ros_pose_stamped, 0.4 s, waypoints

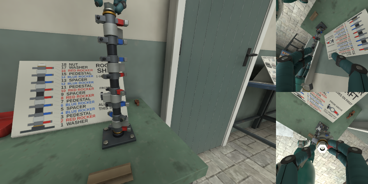R 407 -214 394, 1 0 -100, 15 -99 1, 31, tips 0 -24 146, 12 23 147, -12 24 147. L 459 25 428, -4 -62 -79, 96 20 -20, 48, tips 0 33 146, 12 -32 146, -12 -32 146. Base. Head -46 17. Camera 161 -67 254, 67 -68 -30, -72 -70 0
right_pose: {position: {x: 0.4073, y: -0.2142, z: 0.3941}, orientation: {x: 0.997, y: 0.077, z: 0.004, w: 0.002}}
right_gripper: {position: 0.0308}
right_thumb: {thumb_x: 0.0000, thumb_y: -0.0244, thumb_z: 0.1455}
right_index: {index_x: 0.0115, index_y: 0.0231, index_z: 0.1468}
right_middle: {middle_x: -0.0115, middle_y: 0.0239, middle_z: 0.1468}
left_pose: {position: {x: 0.4586, y: 0.0255, z: 0.4276}, orientation: {x: 0.571, y: 0.753, z: -0.272, w: 0.181}}
left_gripper: {position: 0.0477}
left_thumb: {thumb_x: 0.0000, thumb_y: 0.0328, thumb_z: 0.1455}
left_index: {index_x: 0.0115, index_y: -0.0319, index_z: 0.1464}
left_middle: {middle_x: -0.0115, middle_y: -0.0322, middle_z: 0.1463}
base: {forward: 0.0000, left: 0.0000, turn_left: 0.000}
head: {pan: -0.799, tilt: 0.300}

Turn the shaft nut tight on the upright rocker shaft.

right_pose: {position: {x: 0.4070, y: -0.2137, z: 0.3939}, orientation: {x: 0.884, y: 0.467, z: 0.005, w: 0.003}}
right_gripper: {position: 0.0332}
right_thumb: {thumb_x: 0.0000, thumb_y: -0.0253, thumb_z: 0.1454}
right_index: {index_x: 0.0115, index_y: 0.0246, index_z: 0.1467}
right_middle: {middle_x: -0.0115, middle_y: 0.0253, middle_z: 0.1468}
left_pose: {position: {x: 0.4588, y: 0.0254, z: 0.4274}, orientation: {x: 0.571, y: 0.753, z: -0.272, w: 0.181}}
left_gripper: {position: 0.0478}
left_thumb: {thumb_x: 0.0000, thumb_y: 0.0329, thumb_z: 0.1455}
left_index: {index_x: 0.0115, index_y: -0.0320, index_z: 0.1463}
left_middle: {middle_x: -0.0115, middle_y: -0.0324, middle_z: 0.1463}
head: {pan: -0.797, tilt: 0.299}
